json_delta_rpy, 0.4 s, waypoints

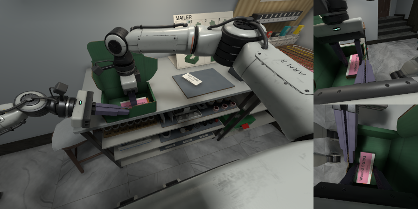R 495 -27 29, 0 0 -100, 100 -1 0, 59. L 440 13 54, -2 -89 -45, -100 2 0, 3. Base. Head -18 49. Camera 144 -24 406, 62 -20 -76, -31 -95 0

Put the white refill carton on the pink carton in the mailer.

{"right": {"position": {"x": -10.8, "y": -22.8, "z": 68.0}}, "left": {"position": {"x": 0.2, "y": 0.1, "z": -0.1}, "rotation": {"roll": -0.1, "pitch": -0.2, "yaw": 0.0}, "grip": 0.00}}
